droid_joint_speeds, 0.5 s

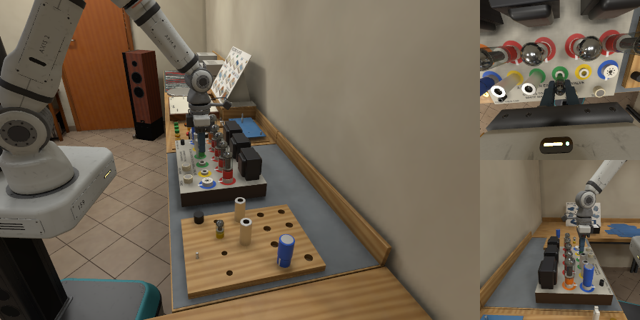R joints -28 24 119 0 37 13, 458 211 131, 0 0 -100, 26 -97 0, 19. Torso joints 507. Base. Camera 589 -606 532, 0 88 -48, 100 2 3

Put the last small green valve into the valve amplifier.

[0.00, 0.08, 0.01, 0.00, -0.09, 0.00, 1.00, 0.000, 0.000, 0.000, 0.000]
